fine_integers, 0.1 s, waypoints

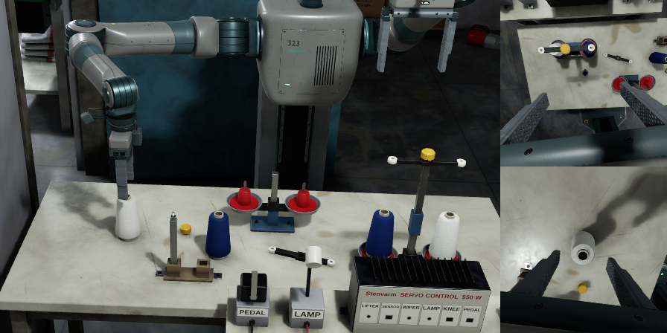R 530 -530 157, 0 0 -100, -99 10 0, 84. L 657 122 538, 0 0 -100, 0 -100 0, 128. Base. Camera 2170 -398 1169, -86 10 -50, 9 100 4
53032,-53034,15705,-21030,23308,55,8364,65719,12205,53781,-31396,-2,34,12800,0,0,0

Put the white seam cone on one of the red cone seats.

53032,-53034,13705,-21051,23279,-10,8364,65705,12199,53779,-31404,-1,17,12800,1,50,2
